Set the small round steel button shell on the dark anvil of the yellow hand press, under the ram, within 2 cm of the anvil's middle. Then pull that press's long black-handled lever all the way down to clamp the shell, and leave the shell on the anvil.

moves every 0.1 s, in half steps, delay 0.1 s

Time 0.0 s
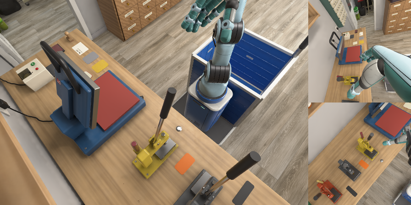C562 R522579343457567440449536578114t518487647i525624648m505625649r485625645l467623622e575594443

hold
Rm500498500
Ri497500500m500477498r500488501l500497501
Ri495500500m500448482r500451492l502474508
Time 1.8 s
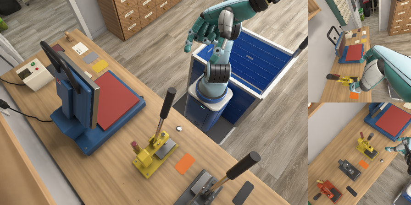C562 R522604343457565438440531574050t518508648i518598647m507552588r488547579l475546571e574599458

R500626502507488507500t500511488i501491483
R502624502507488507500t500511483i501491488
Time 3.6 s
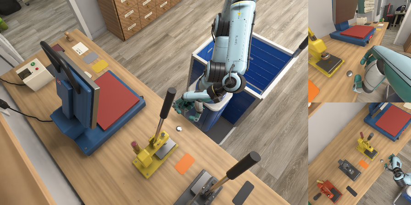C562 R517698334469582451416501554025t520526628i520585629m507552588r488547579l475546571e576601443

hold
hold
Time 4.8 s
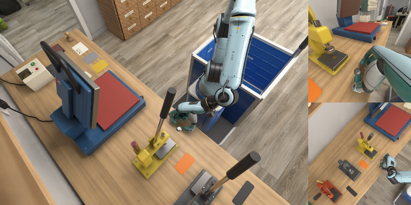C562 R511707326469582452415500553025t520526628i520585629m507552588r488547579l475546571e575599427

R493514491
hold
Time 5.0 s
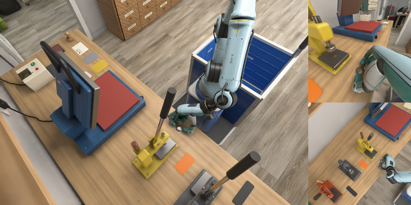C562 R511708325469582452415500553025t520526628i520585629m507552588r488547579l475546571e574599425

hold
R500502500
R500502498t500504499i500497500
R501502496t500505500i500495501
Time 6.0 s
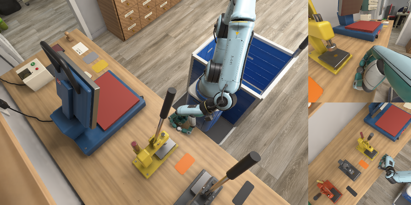C562 R510709324469582452415500553014t520532628i521576630m507552588r488547579l475546571e574599424

Rt500504500i500495500
Rt500500499i500498499r500501499
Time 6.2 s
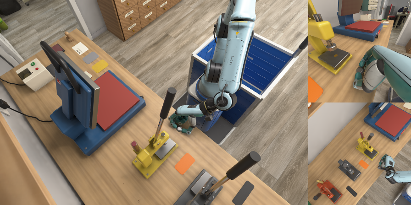C562 R510708324469582452415500553012t521534628i521574630m507552588r488547579l475546571e574599424

Rt500502499i501497498m500500497r500501497l500501498
Ri501496497m500500496r500500496l501500497
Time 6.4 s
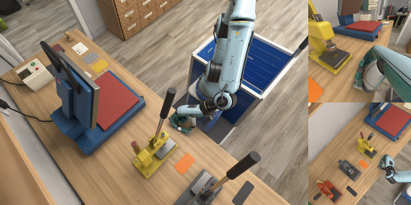C562 R510709324469582452415500553012t520533628i521574630m507552587r488548578l475547570e574599424

Ri500497498r500500496l501501497
Rt500502499m500500496r500500496l501501497
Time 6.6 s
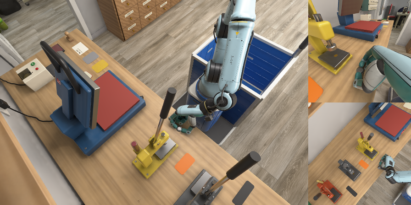C562 R510709324469582452415500553011t521534628i521574629m507552584r488548575l475547568e574599424

Rt500503499i500496499m500500496l500500497
Rr500500497l500500497
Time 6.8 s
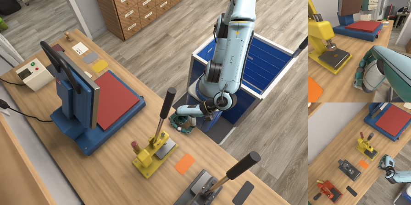C562 R510709324469582452415500553011t521535628i521574630m507552583r488548574l475548567e574599424

Rt500502499m500500496r500501497l500500497
Rt500501499i501497499m500501498l500501498
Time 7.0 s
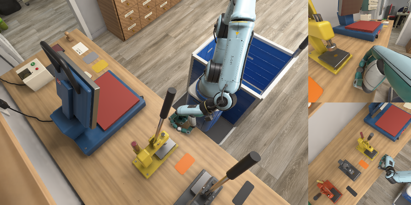C562 R510709324469582452415500553011t521535628i521574630m507552580r488548571l475548564e574599424

R500492500m500501500l500501500
R500482500r500501501
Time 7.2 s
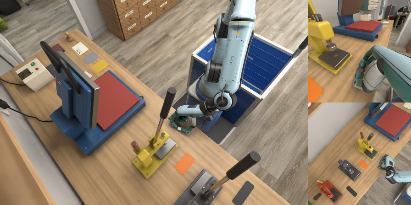C562 R510708324469582452415500553011t521535628i521574630m507553579r488549570l474548564e574599424

R500474500496498501500
R498472500494498501500
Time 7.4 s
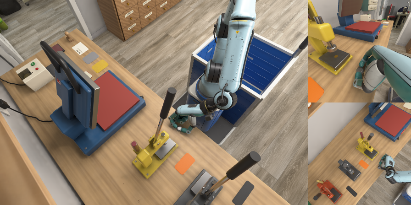C562 R510706324469582451415500553011t521535628i521574630m507553580r488549571l474548564e574599426

R490468499487496504500
R481462493481496507500
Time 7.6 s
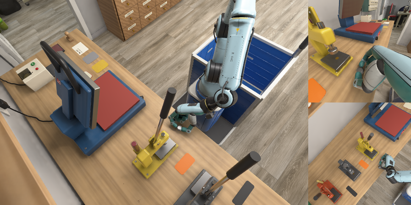C562 R510704324469580448415501552011t521535628i521574630m507553580r488549572l474549564e575600429

R462460480478498511500
R450462471482498512500
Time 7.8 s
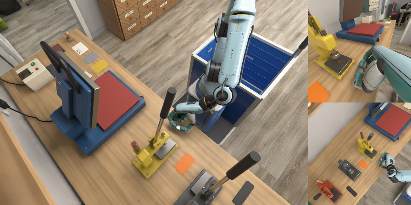C562 R507700323467575443414502551011t521535628i521574630m507553580r488549572l474549564e576600431

R450472469495498507500
R461482474504498503500
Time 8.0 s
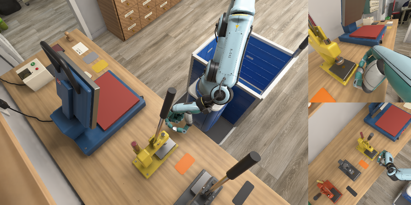C562 R503697320466572440414501551011t521535628i521574630m507553580r488549572l474549564e577601430

R478490485506498499500i500496498
Ri500497499
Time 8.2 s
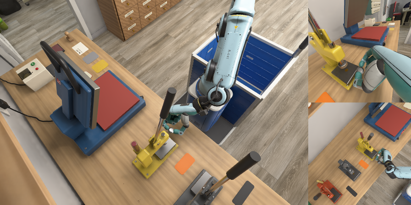C562 R500696318466574442413500550011t521535628i521574630m507553580r488549572l474549564e576600427

Rm500499501l501499501
hold
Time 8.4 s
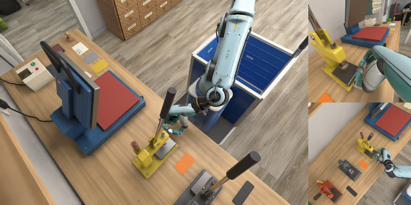C562 R499696318467574442413500550011t521535628i521574630m507552581r488549572l475548565e577600427

hold
R492506483
R482512467
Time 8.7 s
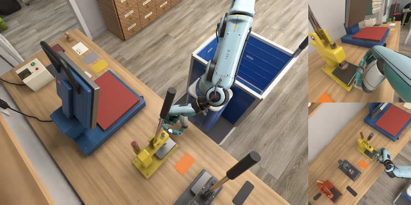C562 R499696318467574442413500550011t521535628i521574630m507552581r488549572l475548565e576600426

R475516452
R471514451
